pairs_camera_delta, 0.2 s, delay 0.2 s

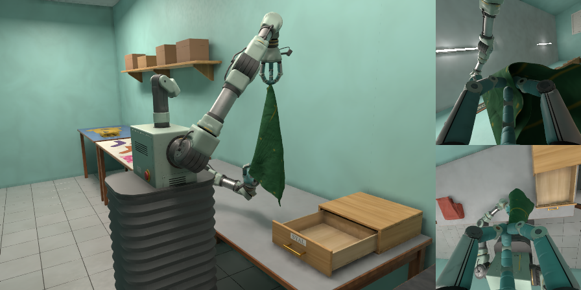R 231 -273 1398, 7 90 43, -14 43 -89, 0, tips 0 -9 143, 6 1 141, -10 1 142. L 170 98 1455, 7 -59 -81, 11 81 -58, 10, tips 0 15 145, 11 -6 144, -10 -6 144. Base. Camera 691, -3 -98 -20

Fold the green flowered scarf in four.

R: position x=+0 y=+0 z=+0 rotation rx=+0.0 ry=+0.1 rz=+0.0 grip=+27 thumb thumb_x=+0 thumb_y=+23 thumb_z=-16 index index_x=-28 index_y=-14 index_z=-26 middle middle_x=+32 middle_y=-14 middle_z=-27 | L: position x=-1 y=-1 z=-1 grip=+6 thumb thumb_x=+0 thumb_y=-27 thumb_z=-18 index index_x=-31 index_y=+19 index_z=-27 middle middle_x=+32 middle_y=+18 middle_z=-28
